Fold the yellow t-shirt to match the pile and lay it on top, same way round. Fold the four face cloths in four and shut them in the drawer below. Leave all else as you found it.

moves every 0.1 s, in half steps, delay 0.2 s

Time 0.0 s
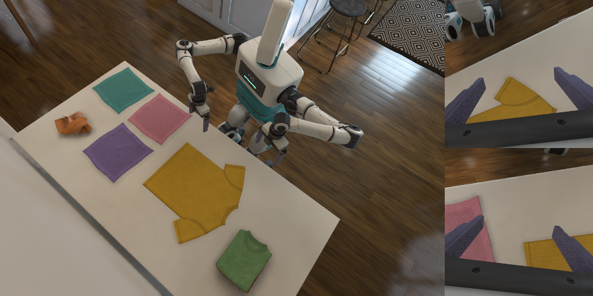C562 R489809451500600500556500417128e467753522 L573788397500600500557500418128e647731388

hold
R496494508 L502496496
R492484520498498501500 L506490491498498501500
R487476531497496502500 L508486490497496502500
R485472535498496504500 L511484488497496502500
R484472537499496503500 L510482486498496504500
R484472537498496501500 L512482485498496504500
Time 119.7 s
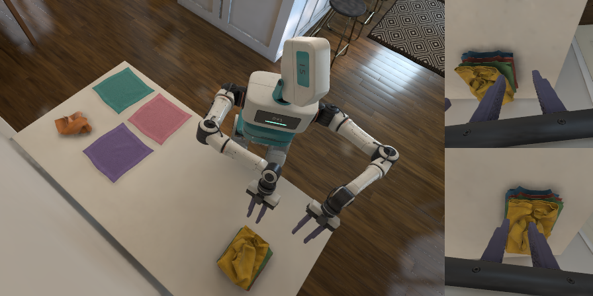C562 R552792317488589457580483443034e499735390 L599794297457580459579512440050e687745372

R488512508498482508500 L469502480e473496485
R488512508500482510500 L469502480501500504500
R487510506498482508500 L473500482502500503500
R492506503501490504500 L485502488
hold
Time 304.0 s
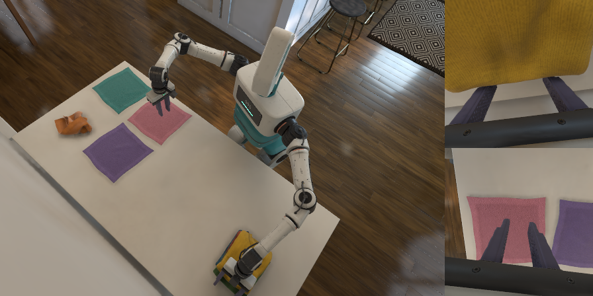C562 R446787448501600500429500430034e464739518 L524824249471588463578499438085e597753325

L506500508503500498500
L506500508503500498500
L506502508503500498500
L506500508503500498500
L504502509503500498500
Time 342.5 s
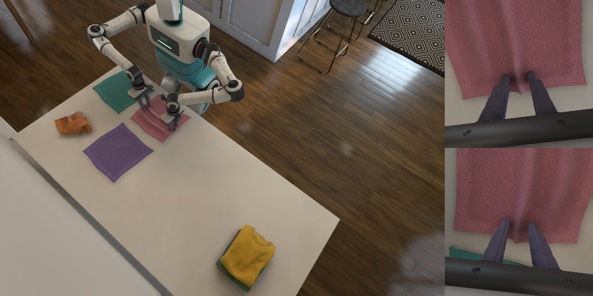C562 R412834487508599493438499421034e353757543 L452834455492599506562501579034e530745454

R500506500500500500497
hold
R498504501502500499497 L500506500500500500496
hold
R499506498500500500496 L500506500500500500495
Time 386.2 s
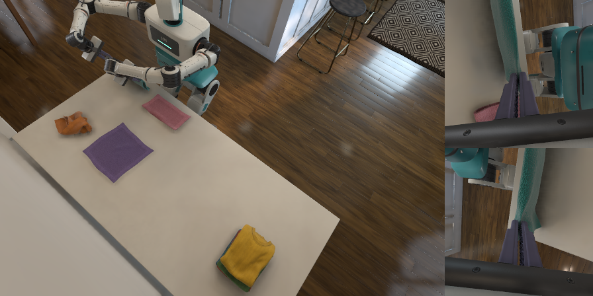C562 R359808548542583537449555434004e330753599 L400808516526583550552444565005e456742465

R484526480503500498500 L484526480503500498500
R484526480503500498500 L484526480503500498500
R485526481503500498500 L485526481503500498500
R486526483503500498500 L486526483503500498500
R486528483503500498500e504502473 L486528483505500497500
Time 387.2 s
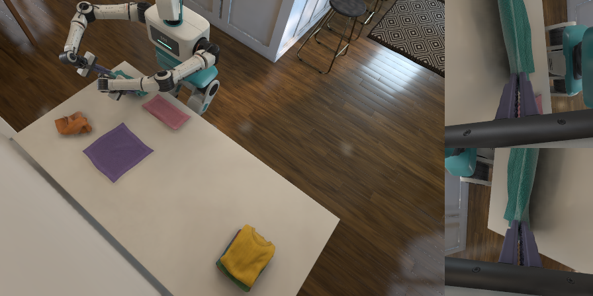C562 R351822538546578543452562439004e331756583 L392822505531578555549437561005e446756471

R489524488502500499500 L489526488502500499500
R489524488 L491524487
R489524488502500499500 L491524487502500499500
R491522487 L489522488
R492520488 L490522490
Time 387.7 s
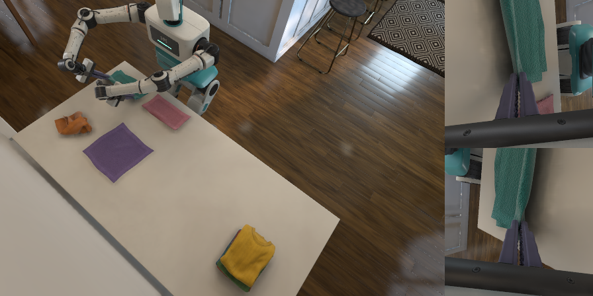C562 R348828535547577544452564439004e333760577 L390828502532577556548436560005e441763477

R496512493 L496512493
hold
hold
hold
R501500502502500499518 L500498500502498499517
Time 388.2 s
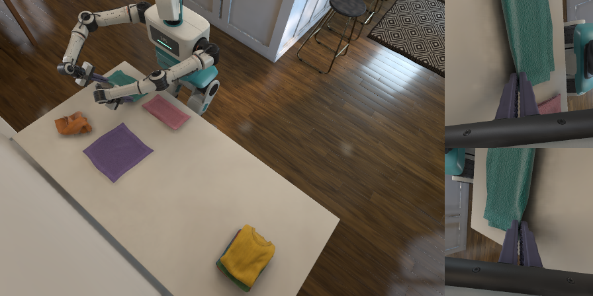C562 R347831533547577544452564439004e334761574 L389831501532577556548436560005e439765480

R501498502 L501498502500498500500
R501498502499500498500 L502498503
R501496502 L501496502
L500496500
R499498498498500501500 L499496496499500503500
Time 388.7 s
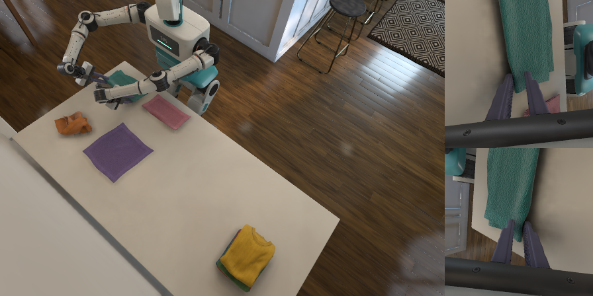C562 R347831534547577543453564439022e333761575 L389831501531577556547436561022e440764479

R494498495497500502500 L494498492496500505500
R490498490493502504500 L492498488493498504500
R489498483493500507500 L488500486493500504503
R486498483493500507500 L488500482493500504500
R488500482493500504500 L486500483492500506500
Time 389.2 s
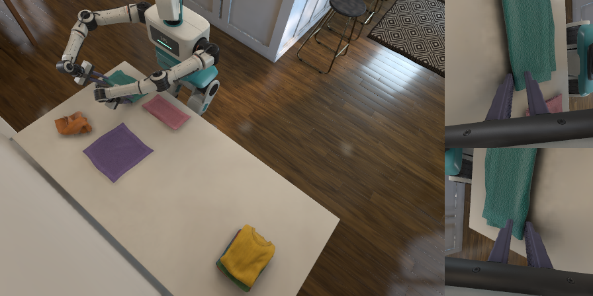C562 R345830531545580540450559437022e333760576 L387830498528580553549440563022e440763478

R486500483493500504500 L486498483492500506500
R487496485492500506500 L488496486495500506500
R490492485492500506512 L488492486493500507510
R492486488490500510500 L491486487488500508500
R494480492486500512500 L493480490485500510500
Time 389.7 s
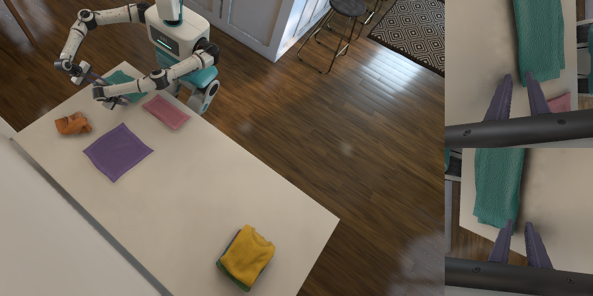C562 R342829527541585534447552433022e333758575 L383829494524585548553448567035e440760478

R496476498483500511500 L497476495485500513500e532444469
R500476500483500511520 L501476502485500513516e536440471
R506478508485500513500 L507476510485500513500e534450472
R512478514486500512500 L510478515486500512500
R516480520487500509500 L515478519488500511500
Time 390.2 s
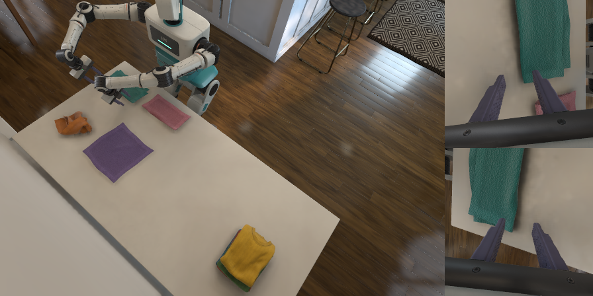C562 R342823527529594520442534426050e331753586 L384823494512594533558466574051e448747470

R519482524487500509500 L519480524488500511500
R519482524487502509500 L520482525487500509500
R519482524487502509500 L520482525487500509500
R519482524488500511500 L519482524488500511500
R520482525488500511500e505492550 L519482524488500511500
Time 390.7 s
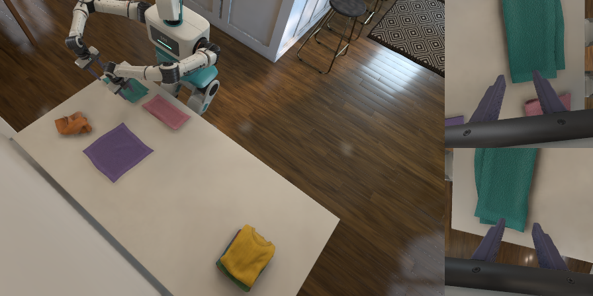C562 R347817533519598507439518423050e330751602 L389817501503598520561482578051e456735467

R519480524487500509500e507490553 L519482524488500511500
R517482522488500508500 L517482522488500508500
R510490515493500504500 L512490514493500504500
R503498505 L503498505
hold
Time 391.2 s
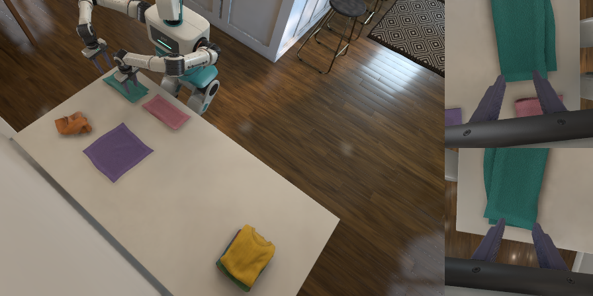C562 R351813539512599497438505422050e332749614 L393814506495599510562495579051e461725468

hold
L513510508503500505460
L526522516505500511460
L530526519506500513460
L527526518506500513460
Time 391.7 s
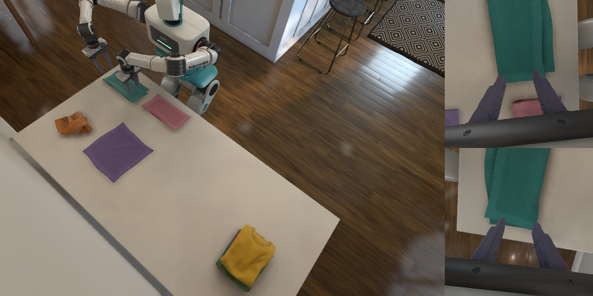C562 R351814538512599498438506422050e332749614 L395816507491599513562496579048e465725465

L528526517506500513475e529498485
L530526519506500513500
L527524518506500513500
L522524514505500511500
L515524512
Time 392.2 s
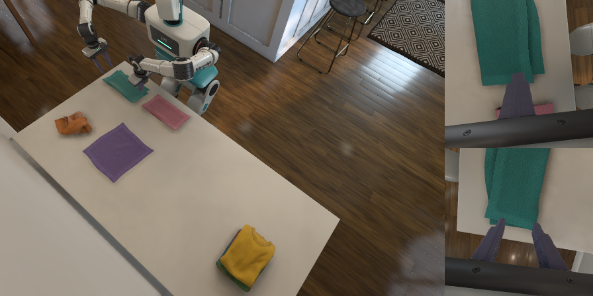C562 R351813538512599498438506422050e332749614 L403823512479596518562499578000e473725461

L510524508501500502500
L505522504
L503522501
L502522499
L499520498
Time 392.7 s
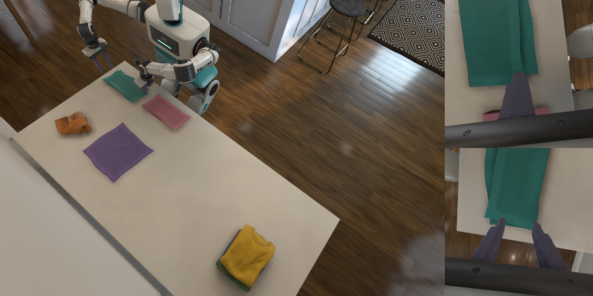C562 R351814538512599498438506422050e332749614 L406830514476595519562500578000e472727460

L500512500
hold
L500500500
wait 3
L500502500
L500504500
L500504500
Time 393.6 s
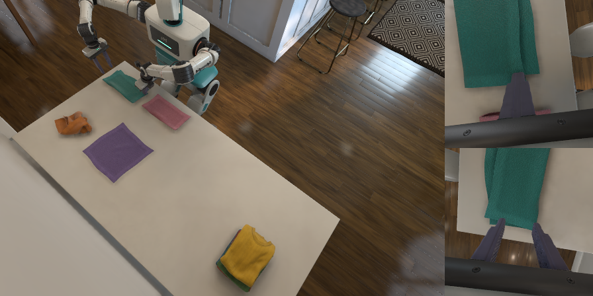C562 R351814538512599498438506422050e332749614 L405832514476595519562500578000e471729460

L500504500
L500504500
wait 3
L501502502
L502502506
L502504511
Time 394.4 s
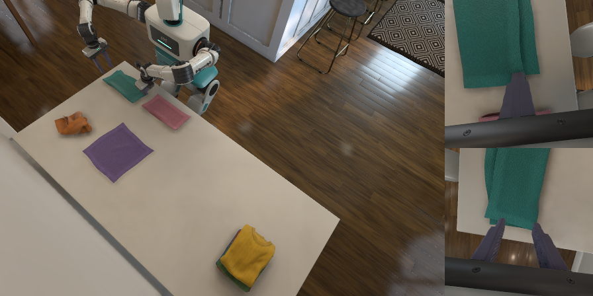C562 R351814538512599498438506422050e332749614 L405833514476595519562500578000e471729460

L503502512
L505502514
L505504514
L503504512
L505502511
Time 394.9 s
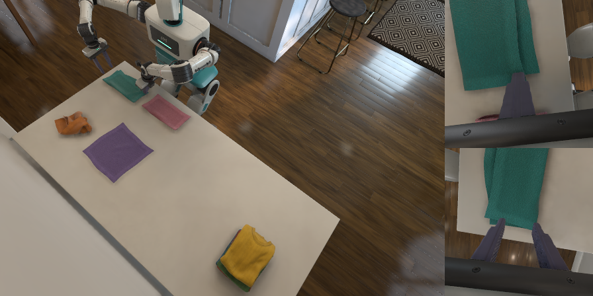C562 R351814538512599498438506422050e332749614 L406833517476595519562500579000e469728461

L505502514
L505504514
L503504512
L503502512
L505502511
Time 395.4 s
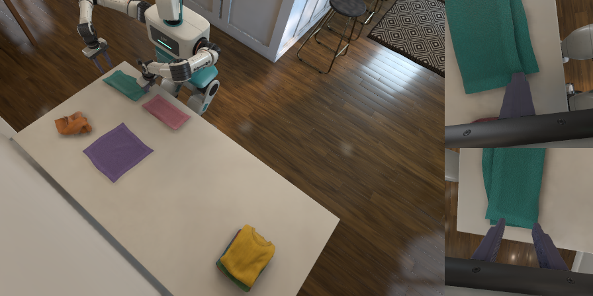C562 R351814538512599498438506422050e332749614 L407833519476595519562500579000e468727462

hold
hold
hold
L500488500
L501478502499498498535
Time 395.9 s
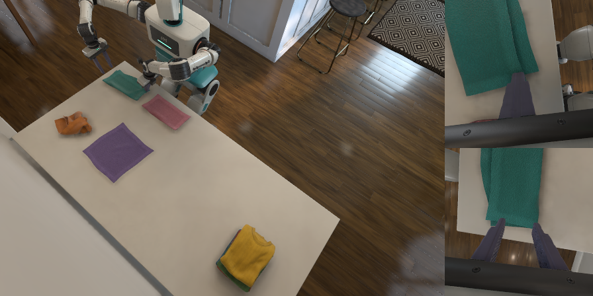C562 R351814538512599498438506422050e332749614 L407833521476595519562500578000e467727463

L497484507495492496500
L495496513489488491500
L494502516488486489500
L496502515488484489500
L497502514488484489500
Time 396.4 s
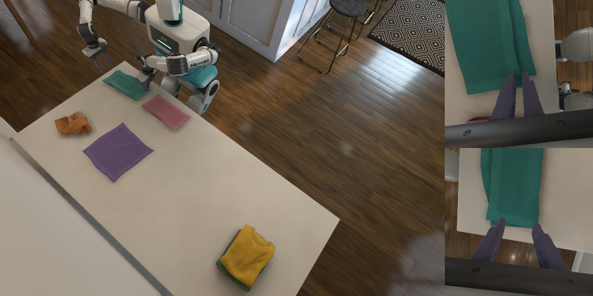C562 R351814539512599498438506422050e332749614 L407830523480597511556502583034e462723469

L496502515487486487500
L495500513487486487500
L496500515488484489500
L496502515488484489500
L496502515488486489500
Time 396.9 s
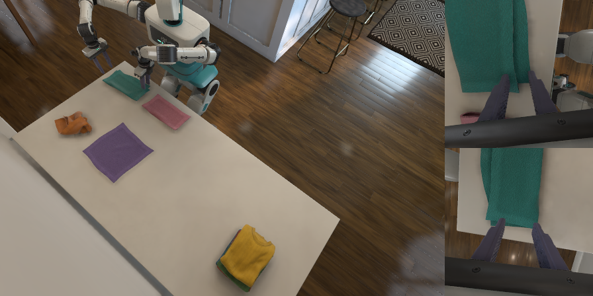C562 R351813538512599498438506422050e332749614 L406831528492600495542508591035e450720481

L497504509491492494500
L499510503
L502510499
L502508499
L500504500
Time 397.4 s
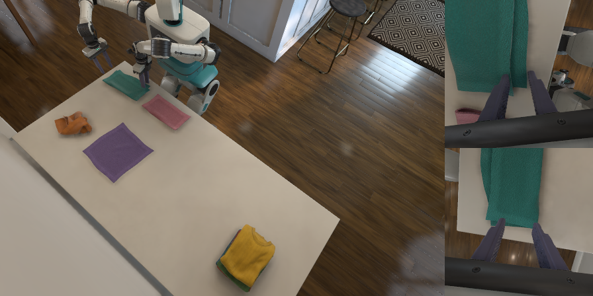C562 R351814538512599498438506422050e332749614 L405832529496599490537511592035e445721488

hold
hold
L498502497502500499504
L497502495503500501500
hold
L502502499
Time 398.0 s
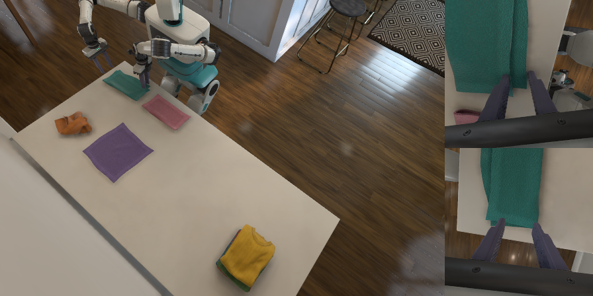C562 R351814538512599498438506422050e332749614 L405833529496599491538510592035e445722487

L500502500
hold
L500502500
hold
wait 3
L500502500
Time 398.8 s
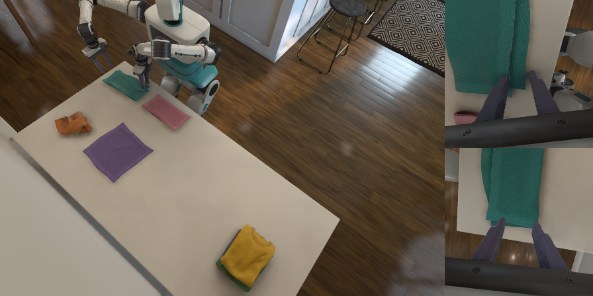C562 R351814538512599498438506422050e332749614 L405833528496599491537510592039e445722487

hold
L500504500
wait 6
L500502500500500500496
L501502502499500498500
L502502503497500499492
L503502505
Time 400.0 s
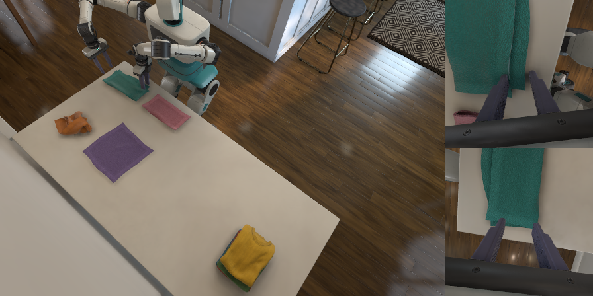C562 R351814538512599498438506422050e332749614 L405834529496599490537511592039e445722487

L503502505498500501491
L502502506497500499500
L502502506496500501495e493504504
L503502505e495512496
L504504507498502501496e495514496
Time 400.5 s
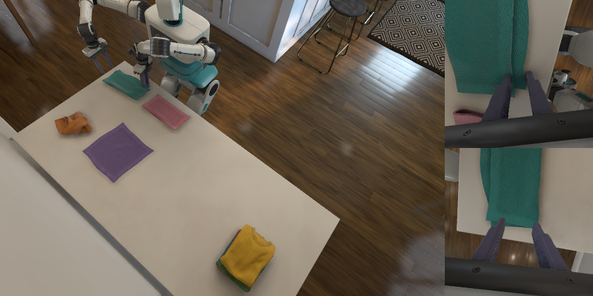C562 R351813538512599498438506422050e332749614 L405834530495599486537515592023e443722490

L502502506497500502500e493514497
L502502506494500502495e492518496
L503502505494500502500e491520497
L503504505494500502497e492516498
L503502505e493514500
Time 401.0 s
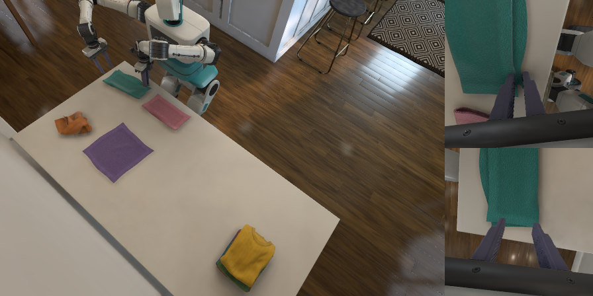C562 R351814538512599498438506422050e332749614 L406834531493598482537519591015e442725489

L502502506497500502500e494512499
L502504503498500501500
L501504502
hold
hold
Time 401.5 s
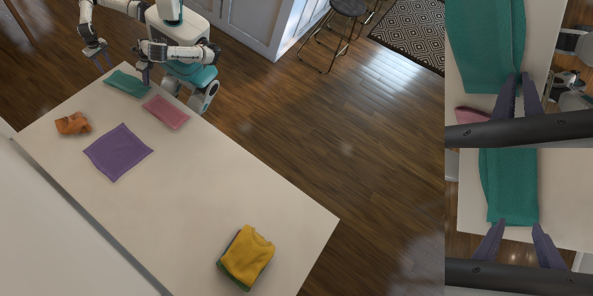C562 R351813538512599498438506422050e332749614 L406834531492597479537523590013e441728489

L502502506506500498509
L504500509511500495521
L506500513513500494500
L506500513512500497529
L503496512517500493500
L504494509520500491500
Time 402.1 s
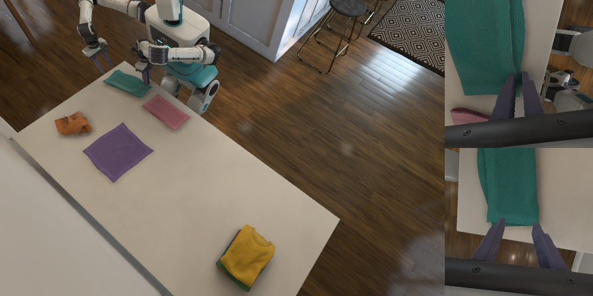C562 R351814538512599498438506422050e332749614 L407833534495599487537514592031e442729485

L506496513515500494500
L508498519
L507500522
L509498520
L508490516
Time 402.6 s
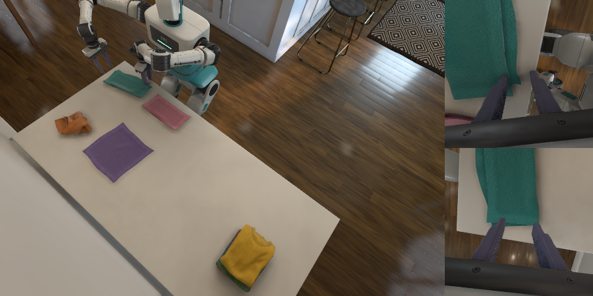C562 R351813538512599498438506422050e332749614 L408833537499600497538503593042e444732481

L505480511500500500504
L500460493
L495440475500502500508
L492428460507512503500
L490428453511520505500
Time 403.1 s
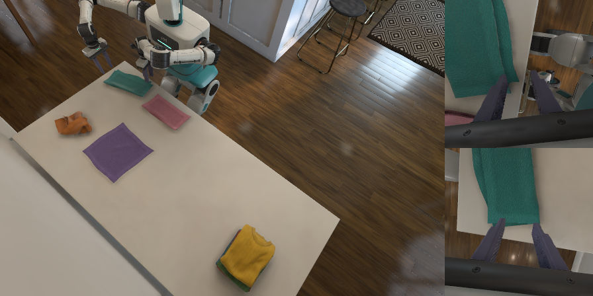C562 R351814538512599498438506422050e332749614 L409824538498600497538503592050e447728480

L494456466508516504500
L499486488
L500500500
hold
R502498496500500500506 L501500494500500500506
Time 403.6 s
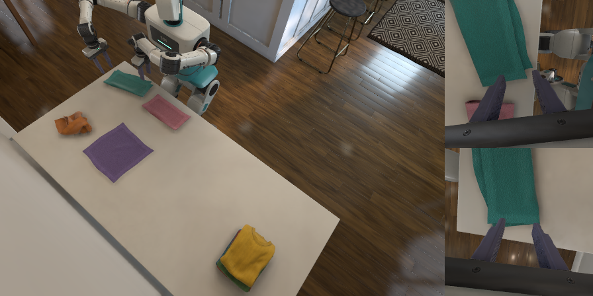C562 R351814538512599498438506422050e332749614 L408814531496600503548499588050e456727471

R509494477 L505494465500502500500
R517490457499500503500 L511490434501504502500
R522488447 L514488421501504502500
R522488447498500501500 L514488418500504500500
R520488448 L513488419500506500500
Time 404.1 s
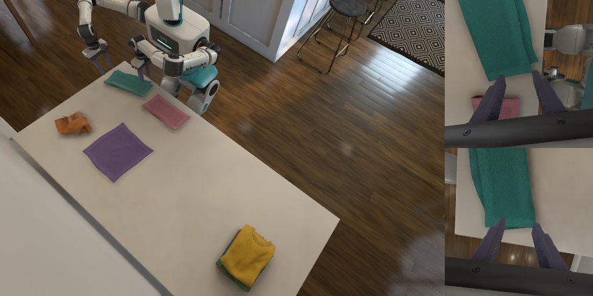C562 R354812530511599498438505422056e331747606 L410812519495600504550499587056e465728464

R520488448498500501500 L513488419499506503500
R523488448 L514488418499506503500
R521488449497500502500 L515488419500506500500
R520488448e509482453 L513488419500504500500
R520488448 L513488419498504501500
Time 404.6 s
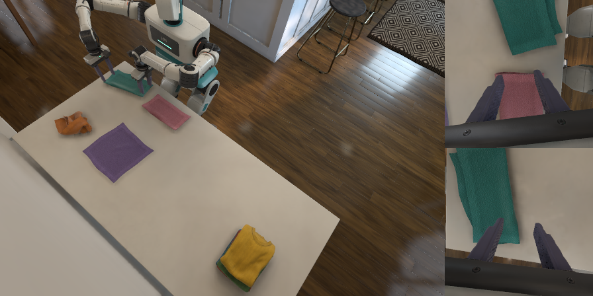C562 R360808516510599496438503422056e331744591 L414808496494600505555499584056e482732455

R520486448498500501500 L513488419498506501500
R520486448497500502500 L514488421500506500500
R520488448 L514488421501504502500e543506492
R522490447 L513488419499504503500
R521494445498498501500 L509490421498506501500
